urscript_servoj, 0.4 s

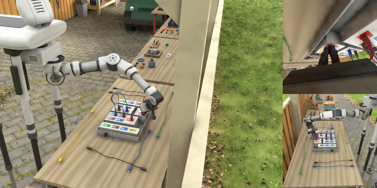R joints -31 103 121 69 75 104 15, 772 118 73, -43 44 -79, -71 -71 -1, 12. Torso joints 682. Base. Camera 1152 -1315 1026, -24 84 -48, 96 28 2
servoj([-0.5432, 1.7943, 2.1104, 1.2054, 1.3150, 1.8156, 0.2558])
rq_move(228)
set_torso([0.682])
set_base([0.000, 0.000, 0.0000])

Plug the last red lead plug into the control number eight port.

servoj([-0.5454, 1.7929, 2.1089, 1.2083, 1.3162, 1.8088, 0.2543])
rq_move(192)
set_base([0.000, 0.000, 0.0001])
